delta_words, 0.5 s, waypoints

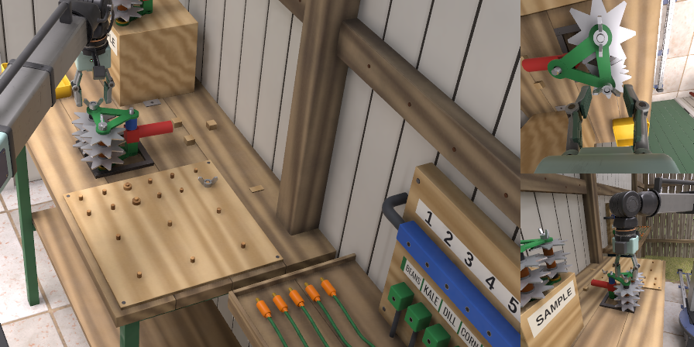R -265 1075 1595, 0 100 0, -94 0 -34, 51. Base. Camera 1184, 6 62 79, 100 -10 0

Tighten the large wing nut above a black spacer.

R ccw 75
